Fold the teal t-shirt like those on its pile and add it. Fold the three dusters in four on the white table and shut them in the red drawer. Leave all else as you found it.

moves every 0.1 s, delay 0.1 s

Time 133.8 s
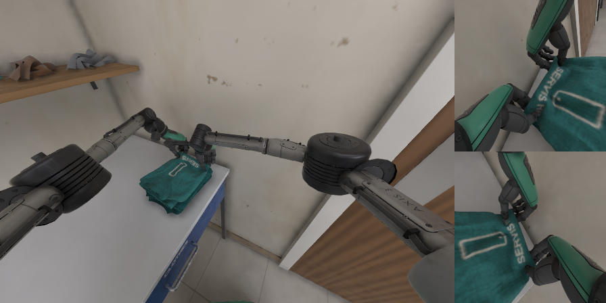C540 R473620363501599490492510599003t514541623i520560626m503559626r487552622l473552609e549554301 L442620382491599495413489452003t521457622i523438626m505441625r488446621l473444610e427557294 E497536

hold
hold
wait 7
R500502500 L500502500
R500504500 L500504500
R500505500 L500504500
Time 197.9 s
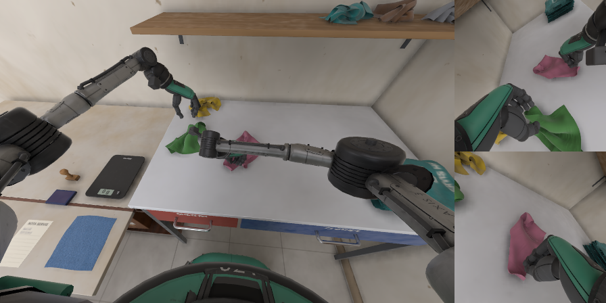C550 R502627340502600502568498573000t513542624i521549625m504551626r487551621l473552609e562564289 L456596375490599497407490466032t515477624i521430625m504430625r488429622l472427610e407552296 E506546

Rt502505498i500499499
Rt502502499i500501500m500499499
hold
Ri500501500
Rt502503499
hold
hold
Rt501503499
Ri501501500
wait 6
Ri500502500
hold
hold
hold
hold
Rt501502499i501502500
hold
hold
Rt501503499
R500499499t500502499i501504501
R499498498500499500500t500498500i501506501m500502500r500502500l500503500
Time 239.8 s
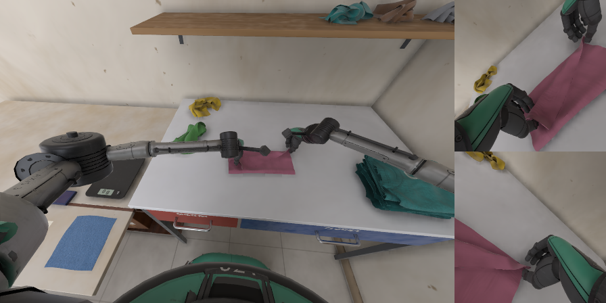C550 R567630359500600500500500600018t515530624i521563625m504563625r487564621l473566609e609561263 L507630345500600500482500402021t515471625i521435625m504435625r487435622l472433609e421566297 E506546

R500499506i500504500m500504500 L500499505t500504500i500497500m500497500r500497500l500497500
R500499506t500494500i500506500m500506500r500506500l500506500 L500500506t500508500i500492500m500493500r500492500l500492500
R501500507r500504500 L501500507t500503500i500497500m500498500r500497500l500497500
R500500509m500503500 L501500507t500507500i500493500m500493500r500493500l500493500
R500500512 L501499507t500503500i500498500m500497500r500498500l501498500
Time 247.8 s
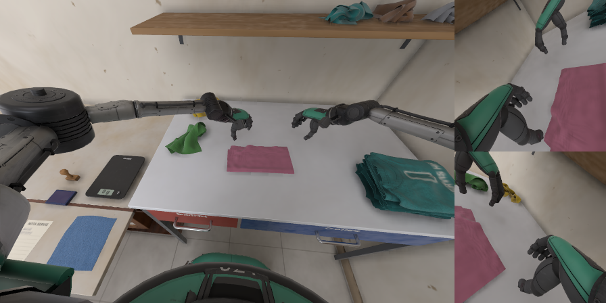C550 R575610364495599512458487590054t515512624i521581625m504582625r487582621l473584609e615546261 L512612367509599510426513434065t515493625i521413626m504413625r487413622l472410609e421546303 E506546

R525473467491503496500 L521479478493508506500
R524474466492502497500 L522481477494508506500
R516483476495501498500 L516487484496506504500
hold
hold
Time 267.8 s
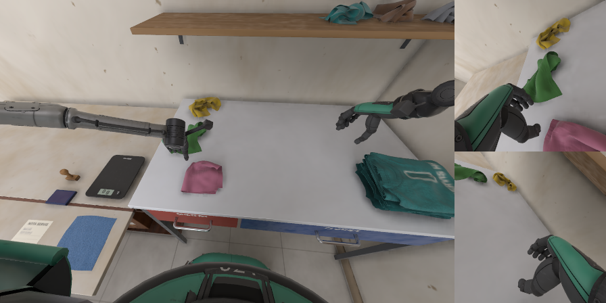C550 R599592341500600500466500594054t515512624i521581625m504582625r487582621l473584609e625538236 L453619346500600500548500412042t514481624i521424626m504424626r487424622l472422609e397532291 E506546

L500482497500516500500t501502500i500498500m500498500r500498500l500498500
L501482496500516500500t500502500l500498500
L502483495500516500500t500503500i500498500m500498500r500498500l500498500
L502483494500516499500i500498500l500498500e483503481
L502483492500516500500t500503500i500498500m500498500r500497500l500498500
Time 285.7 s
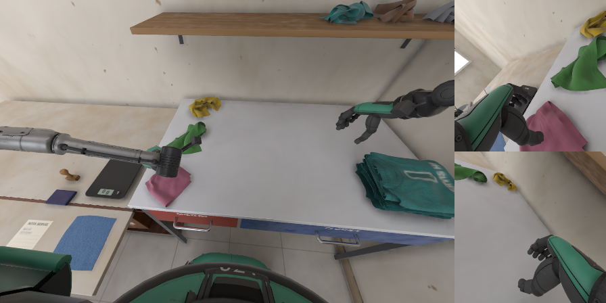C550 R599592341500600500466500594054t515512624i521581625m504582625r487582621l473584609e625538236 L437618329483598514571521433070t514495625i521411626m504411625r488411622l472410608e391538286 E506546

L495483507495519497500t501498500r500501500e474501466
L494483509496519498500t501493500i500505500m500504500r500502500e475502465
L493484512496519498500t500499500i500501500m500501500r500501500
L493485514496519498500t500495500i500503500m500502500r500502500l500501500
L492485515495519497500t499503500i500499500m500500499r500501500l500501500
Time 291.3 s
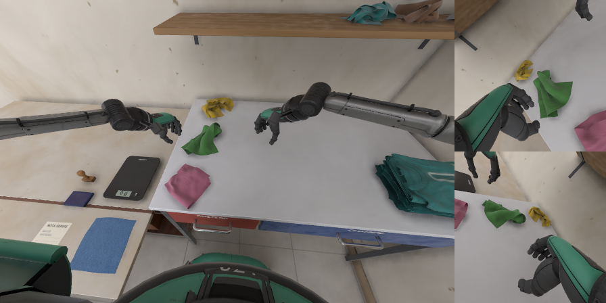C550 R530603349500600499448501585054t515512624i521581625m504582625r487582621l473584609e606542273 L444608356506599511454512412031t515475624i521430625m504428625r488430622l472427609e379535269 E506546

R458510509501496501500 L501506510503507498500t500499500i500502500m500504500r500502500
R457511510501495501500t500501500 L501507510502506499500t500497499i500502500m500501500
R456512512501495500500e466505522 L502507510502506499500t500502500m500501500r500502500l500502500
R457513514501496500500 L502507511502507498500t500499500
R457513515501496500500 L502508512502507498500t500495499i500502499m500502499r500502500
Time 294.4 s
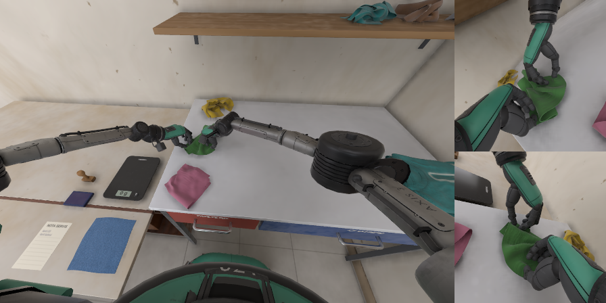C550 R478635366499600501432499573012t517541619i520565623m504572624r487574621l473576609e552562291 L448634370517597517431524432010t516463622i521440624m504436625r488440622l473438609e390553281 E506546

R503500497t499496503i500498501r500492500l500492500 L500500500t499505502i500498501
R503500497t499494503i500500501m500497501r500495500 Li500499500l500501500
R502500498t499490503i500504501m500501501r501500500l499500500 Lr500501500
R502500498t499488503i501505501m500501501r500502500l500502500 Ll500501500
R502501498t499488503m500501501r500503500l500503500
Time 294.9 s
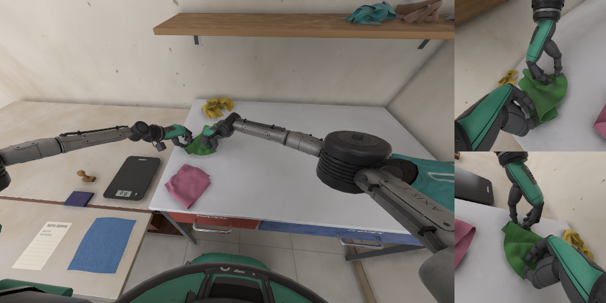C550 R479635365499600501432498574014t516536622i520564624m504567624r488566622l472568609e555562291 L448633370517597517431525432012t515464623i521438625m504436625r488442622l473440609e390553281 E506546

R502501498t499494502i500503501m500501501r500497500l500497500
R503502498t500502500i500499500m501500500 Lt500504501
R503502498t501511497i500495499m500497499
R502502498t502519494i500489497m500494498r500498500l500498500
R501501499t503523490i499487496m500493497
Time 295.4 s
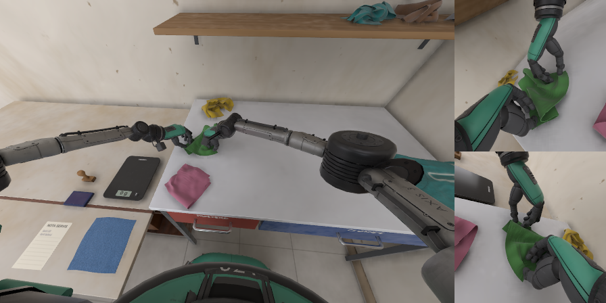C550 R481635364499600501432499573013t516537622i521564624m504567625r488564622l472566609e557562291 L448633370517597517431525432013t515465623i521438625m504436625r488442622l473440609e390553281 E506546

R501501499t502518492i499489497m500494498r500498500l500498500
R501500499t501510496m500495499r500497500l500497500
Rt501507498
Rt501505499i500493498m500498501r500497500l500497500
Rt501502500i500494499r500497500l500497500
Ri500493499r500497500l500497500
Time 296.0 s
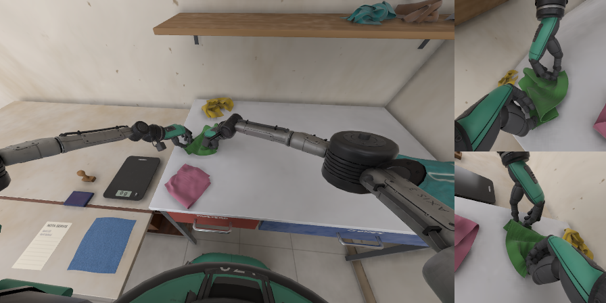C550 R481635363499600501432499573000t516550618i520559623m504558623r488560622l472562609e558562291 L448633370517597517431525432013t515465623i521438625m504436625r488442622l473440609e389553281 E506546

Rr500497500l500497500
R500501499t501508497i500491497m500498500
R501501499
Rt502514494i500488496m500496499r500499500l500499500
Rt502515492i499487495m500496498r500499500l500499500
Rt503515492r500498500l500498500
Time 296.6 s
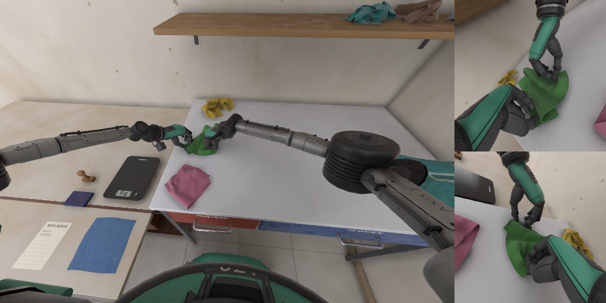C550 R481635363499600501432498573000t516551619i521557624m504556623r488556622l472558609e559562291 L448633370517597517431525432013t515465623i521438625m504436625r488442622l473440609e390553281 E506546

Ri499486495m501496499
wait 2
Rt503515492i498486494r500499500l500499500
hold
Rm500496498
Ri499485494
R501501500
R501497500
R501493500
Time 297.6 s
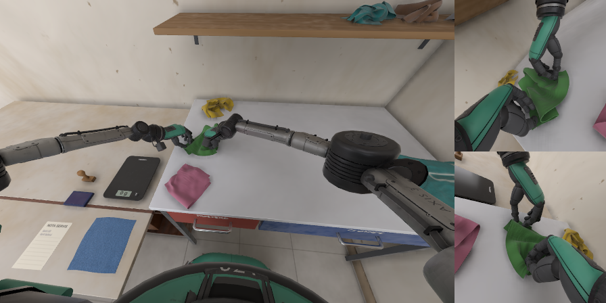C550 R481634363499600501432498573000t515552619i520557625m504554623r488554622l472555609e559562291 L448633370517597517431525432013t515465623i521438625m504436625r488442622l473440609e390553281 E506546

R501489500r500499500
R501488500t503515492
R501488500t500489505i501499500m500502502r500498500l500497500
R501489499t500491505i501496500m500499502r500495500l500495500
R504489498500503500500t500493505l500495500
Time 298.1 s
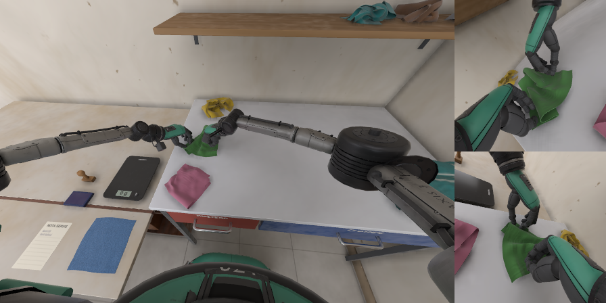C550 R482629363499600501432499573000t515549621i521558625m504555624r488552622l472554609e561560292 L448633370517597517431525432013t516465623i521438625m504436625r488442622l473440609e390553281 E506546

R508489497500505500500i500495500m500496500r500499500l501500500
R512489496499506500500i500495500m500497500r500502500
R515490496499506500500t501509496i499495498m500498499l500502500
R511493497499504500500t502522490i499489495m500495497
Rt502519492i499491496m500495498
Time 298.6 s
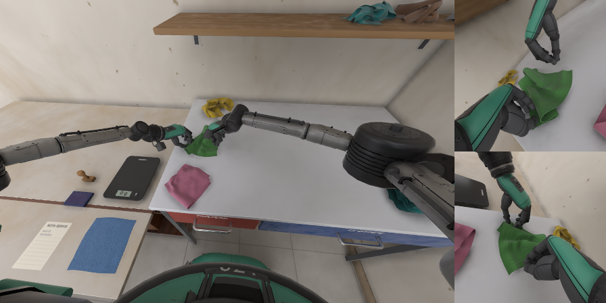C550 R487624361499600501439499579000t515544624i521553626m504552625r488551622l473553609e567557291 L448633370517597517431525432013t516465623i521438625m504436625r488442622l473440609e389553281 E506546

R500500500t501507497i500495498m500498499
Rt501501500i499497499m500499500
R500500500i500498500 L500500500
Ri500498499
hold
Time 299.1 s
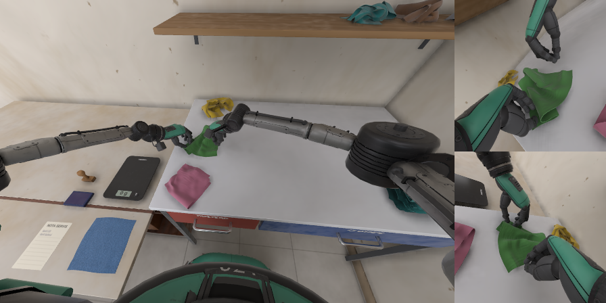C550 R487624361499600500439499579000t515544624i521554626m504551625r488551622l472553609e569557291 L448633370517597517431524432014t516466624i521438625m504436625r488442622l473440609e390553281 E506546

hold
hold
R510494496499503502500 L500494500499503501500
R521488493498505503500t500501499m500500499l500501500 L501487501499506501500t500503501r499499500l500499500
R528485491498506504500t500495500i500502500m500504500r500504500l500505500 L502484502499507502500t500505500i500497500m500498500r499494500l500494500
R528486490497506504500t500494500i500501500m500503500l500504500 L503488500499508502500t500504500r500492500l500492500
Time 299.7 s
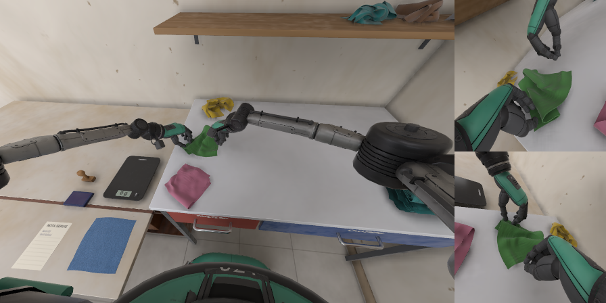C550 R491622359497600499442499581000t515544624i522554625m504551625r488551622l472553609e574556290 L449631370517597516428523434016t515468624i521438625m504436625r488442622l473440609e390552281 E506546

R528487490497507504500t500490500i500506500m500508500r500507499l499508500 L503492500499512503500t500507500i500493500m500495500r500491500l500490500
R527487491497507504500t500496500i499502500m500503500r500504500l500503500 L503496499498517503500t500503500i500497500m500498500r500495500l500495500
R527488491497506504500t500493500i499506500m500507500r500507500l500507500e528493487 L504497499498519503500t500506500i500494500m500495500r500494500l500494500
R528489491497506504500t500497500i500503500m500503500r500504500l501503500 L505498498499520503500t500502500i500498500m500497500r500497500l500497500
R528490491497506504500t500494500i500506500m500506500r500506500l500506500 L506498498499520504500t500505500i500495500m500495500r500495500l500495500
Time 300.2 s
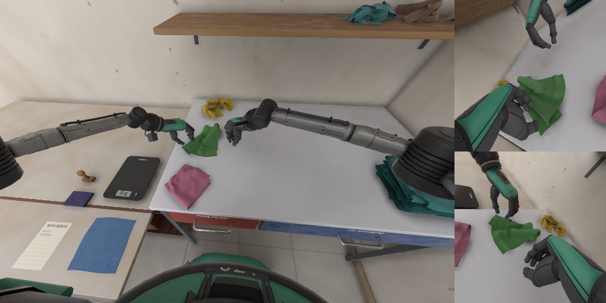C550 R504615355490599496451499587008t515535624i521559625m504559625r488559621l472561609e589554284 L450627370515598509414518452028t515475624i521432625m504432625r487431622l473429609e393553285 E506546

R528491490496506505500t500497500i500503500m500502500r500503500l500503500 L506498497499520504500t500503500i500498500r500497500l500497500
R528491490497506506500t500495500i500504500m500504500r500505500l500504500 L506498497499519504500t500505500i500495500m500495500r500495500l500495500
R529491491497506507500r500503500 L505499496499519504500t500503500i500498500m500497500r500497500l500497500e518498515
R529492491497506508500t501496500i500504500m500504500r500504500l500504500 L504499497499519504500t500504500i500496500m500496500r500496500l500496500
R530493491497506508500 L502500497499519504500t500503500
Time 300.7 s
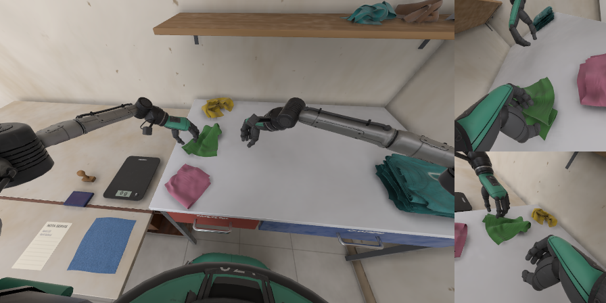C550 R518610350480598493461499592021t514529624i521565625m504565625r488566621l473567609e601553275 L452627368511599503402511483040t515481624i521426625m504425625r487425622l472423609e401555291 E506546

R530493491497506508500t500497500i500503500m500504500r500503500l500504500 L501505496499518504500
R529494491497506508500t500497500i500503500r500503500e521494476 L501508495500517504500
R529493491498506508500t500496500i500503500m500503500r500503500l500503500 L501512495500517503500
R529494491498506508500i500503500m500503500r500503500l500503500 L500513496500515503500
R530495491497506508500t500497500i500503500r500503500l500503500 L500512498500510502500
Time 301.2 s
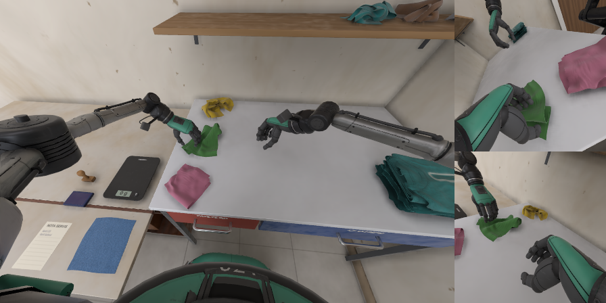C550 R532607345466594491472498596030t515524624i521570625m504570625r488571621l473572609e612551263 L453630366505600500401505514045t515483624i521423625m504423625r487422622l472420609e412556297 E506546

R531496491497506508500t500497500i500503500m500503500r500503500l500503500 L500509499
R530496491497506508500t500497500i500503500m500503500 L500506500
R528496492497506507500l500502500 L500503500
R518498495498504505500r500501500
R508499498 L500502500
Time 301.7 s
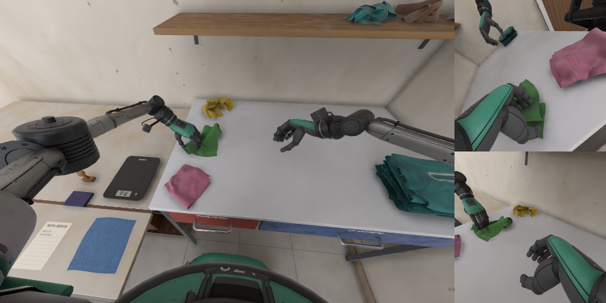C550 R547604341452588492482500598039t515520624i521574625m504574625r488574621l473576609e620549250 L453634366503600499403503523046t515483624i521423625m504423625r487422622l472420609e417558299 E506546

hold
hold
L499501500500500500500
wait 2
L498501500t500499500r500504500l500504500
L497501501t500492499i500503500m500501500r500505500l500505500
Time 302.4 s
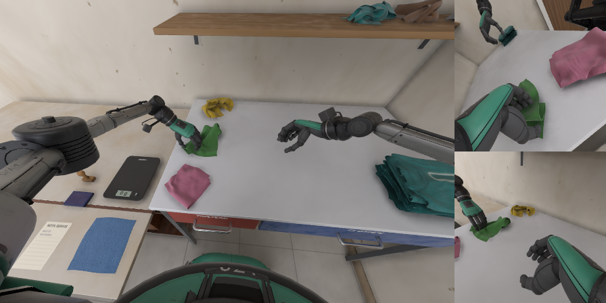C550 R549604341451587492484500599039t515520624i521575625m504575625r488575621l473577609e620549249 L453634366503600499403503523045t515483624i521423625m504423625r487422622l472420609e417558299 E506546

L496501501t501482497i500509499m500504499
L496501501500500499500t502473494i500514498m500507499l500502500
L496501501t502473492i500515497m500509499r500503500l500503500
L496500501t502481493i500513497m500509499r500505500l500505500
L496499500t501492497m500508499r500507500l500507500
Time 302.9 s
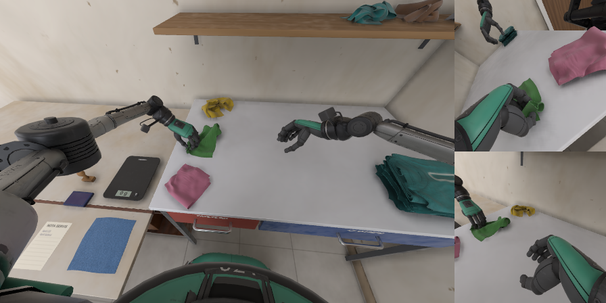C550 R549604340451587492484500599039t515520624i521575625m504575625r488575621l473577609e620549249 L451634366503600499403504523005t517454618i521438623m504431624r487429622l472427609e418558299 E506546

L496500500t500498501i499505500r500507500l500507500
L497500501t500500501m500503500r500506500l500505500
L497500501500500499500t500500501m500502500r500504500l500504500
Li500505499m500503501r500504500l500504500
L497501500t500497499i500506498m500503500
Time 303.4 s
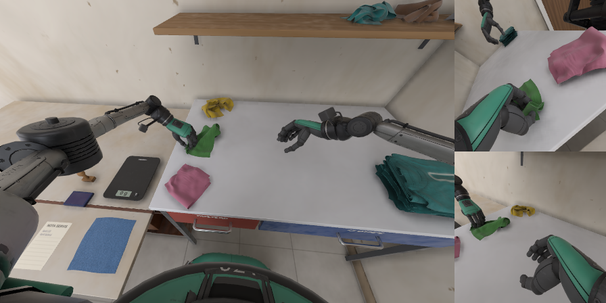C550 R549604341451587492484500599039t515520624i521575625m504575625r488575621l473577609e620549249 L449634367504600499403504523002t516455619i520439624m504437623r487437622l472436609e418559299 E506546

Lt500495499i500507498m500503500r500503500l500503500
L498500500t501491497i500509497m500504499
L498500500t501487494i500511496m500505498r500502500
Lt502485493i500513495m500506498r500502500l500501500
L499501501499500499500t502485493i500514495l500501500
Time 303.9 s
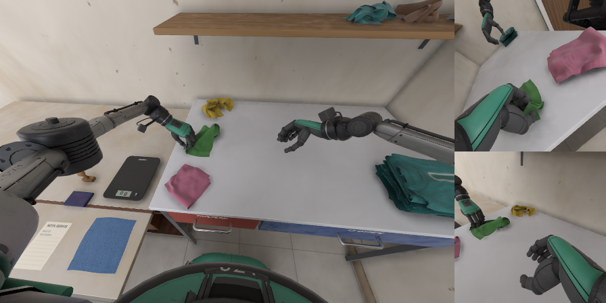C550 R549604341451587492484500599039t515520624i521575625m504575625r488575621l473577609e620549249 L448634367504600500403504523000t517454620i521439624m504439624r487441622l472439609e418559299 E506546

Lt502484493
L499500500i499515495m500506498r500501500l501501500
Lt501484492r500502500l501502500
Lt501483492i499516495m501507498
Li499517494r500502500l500502500
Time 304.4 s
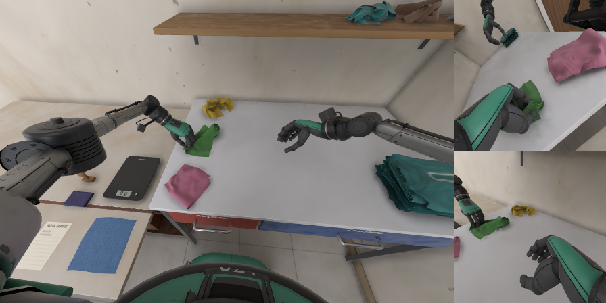C550 R549604341451587492484500599039t515520624i521575625m504575625r488575621l473577609e620549249 L448634367505600499403506523000t517454620i521439625m504440624r487443622l473441609e420559300 E506546

Lm501507497
L500501500t501482491i499517494m500508497r500502500l500502500
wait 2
Lt501481491
Li498518493r500501499
L500498500500499500500t501480490
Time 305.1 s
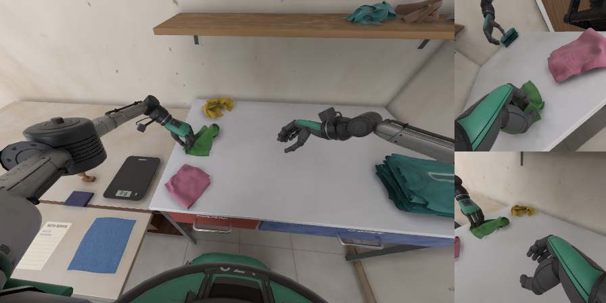C550 R549604341451587492484500599039t515520624i521575625m504575625r488575621l473577609e620549249 L448634367505600499403506523000t517454621i522440626m504441625r487445622l473444609e420559300 E506546

L500493500500498500500m500508497r500502500l500501500
L501487500500496500500
L502483500500496500500
L502481500500496500500i499519493e483487495
L503480500500496500500m501508496e485487496
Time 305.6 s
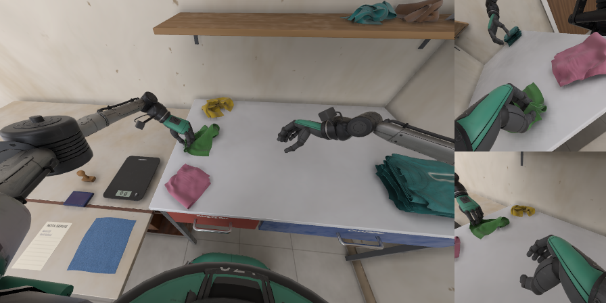C550 R549604340451587492484500599039t515520624i521575625m504575625r488575621l473577609e620549249 L448629367505600499402505518000t517454621i521439626m503442625r487447622l473445609e414557298 E506546

L503480501500493500500e483487494
L505478501500489500500t502479490
L507476501500486501500
L509474501500485501500
L512473502500484501500i500520492m501509496l500501500
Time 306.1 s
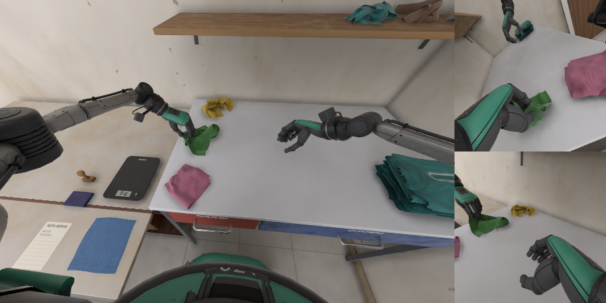C550 R549604340451587492484500599039t515520624i521575625m504575625r488575621l473577609e620549249 L451618367504600500400504501000t516454621i520439626m504442625r487447622l473445609e405550295 E506546

L514472502499484501500r500501499
L516471502499485502500t502479489
L517471502500485502500e492480496
L517470501500484502500
L518469500500484501500
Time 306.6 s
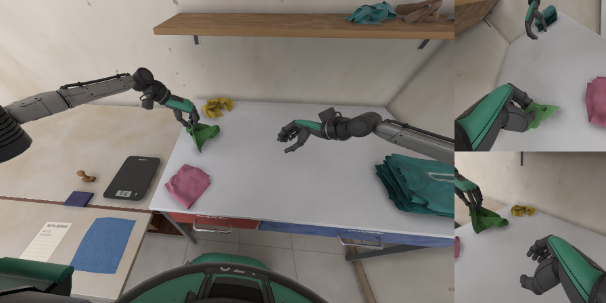C550 R549604340451587492484500599039t515520624i521575625m504575625r488575621l473577609e620549249 L458604369501600501403502475000t517454621i522439626m505441625r487448621l473446609e399542292 E506546

L518469499499484501500
L519469498500482500500
L521468497500480500500
L523467495500480500500e501475499
L524466494499480500500
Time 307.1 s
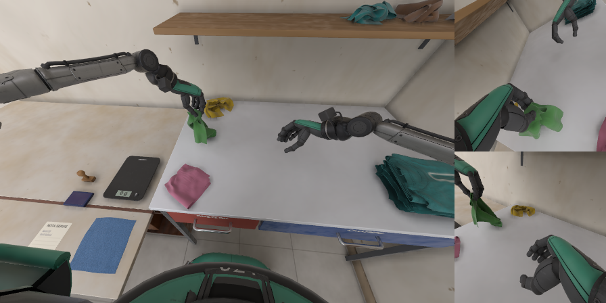C550 R549604340451587492484500599039t515520624i521575625m504575625r488575621l473577609e620549249 L468588368501600501416501446000t517454621i522439626m505441625r487448621l473446609e397533291 E506546

L526466494500480500500
L526468493500479500500
L526471493500479500500
L526475491499481500500
L526477490499484500500e519477506
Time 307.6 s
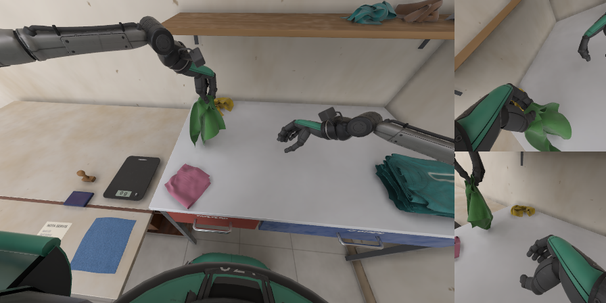C550 R549604340451587492484500599039t515520624i521575625m504575625r488575621l473577609e620549249 L481573365501600501439501421000t516454621i522440626m505441625r487448621l473446609e400521291 E506546

L526479488500485501500
L526481485500486501500
L526483482500486500500
L526484480500486500500
L526486479500486500500
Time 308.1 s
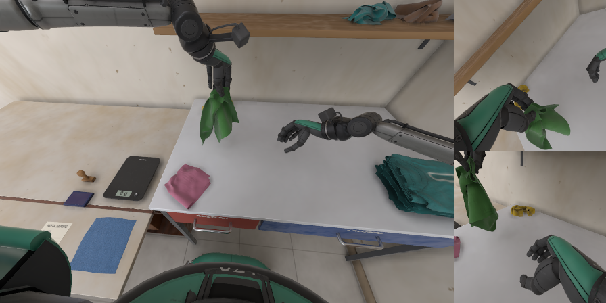C550 R549604341451587492484500599039t515520624i521575625m504575625r488575621l473577609e620549249 L494563358500600500461500408000t516454621i522440626m505441625r487448621l473446609e409511293 E506546

L527488477500486500500
L522492481500489500500
L512495490500494500500e512490500
hold
hold
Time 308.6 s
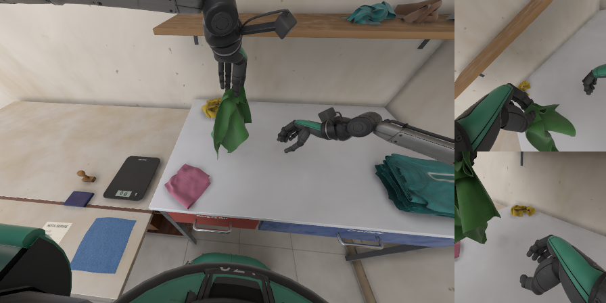C550 R549604341451587492484500599039t515520624i521575625m504575625r488575621l473577609e620549249 L504559350500600501477501403000t516454621i522440626m505441625r487448621l473446609e418504295 E506546

hold
hold
L500500499
hold
hold
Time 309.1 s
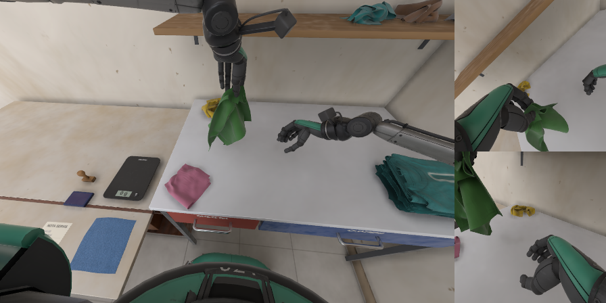C550 R549604341451587492484500599039t515520624i521575625m504575625r488575621l473577609e620549249 L504559350500600501477501403000t516454621i522440626m505441625r487448621l473446609e419503294 E506546

hold
hold
hold
hold
hold
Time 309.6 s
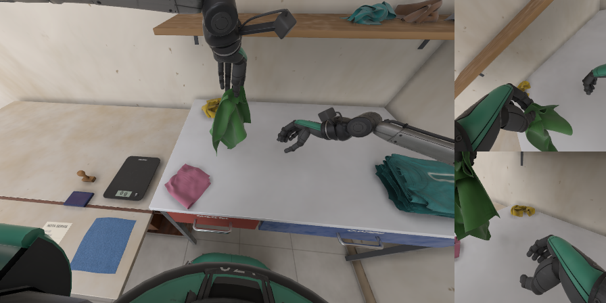C550 R549604341451587492484500599039t515520624i521575625m504575625r488575621l473577609e620549249 L504559350500600500477501403000t516454621i522440626m505441625r487448621l473446609e418503294 E506546

hold
hold
hold
hold
hold
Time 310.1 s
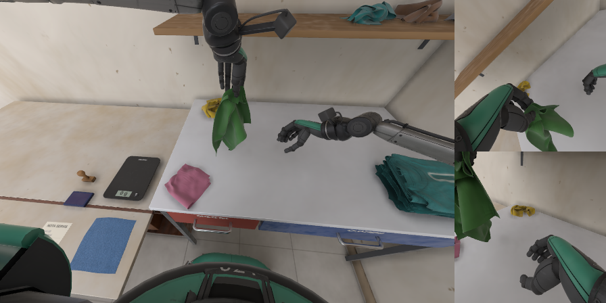C550 R549604341451587492484500599039t515520624i521575625m504575625r488575621l473577609e620549249 L504559350500600501477501403000t516454621i522440626m505441625r487448621l473446609e418503294 E506546

hold
hold
hold
hold
hold
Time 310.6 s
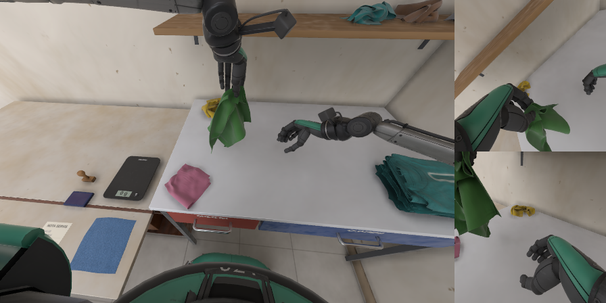C550 R549604341451587492484500599039t515520624i521575625m504575625r488575621l473577609e620549249 L504559350500600501477501403000t516454621i522440626m505441625r487448621l473446609e418503294 E506546

hold
hold
hold
hold
hold
